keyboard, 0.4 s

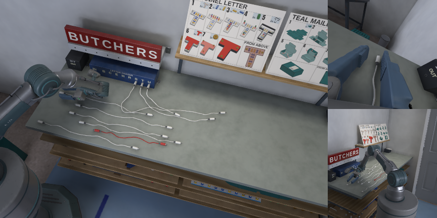R -476 1207 941, -91 34 22, 17 -17 97, 35. Base. Camera 1255, 6 82 57, 100 -7 0

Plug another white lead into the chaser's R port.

> a13 f21 w9 x19
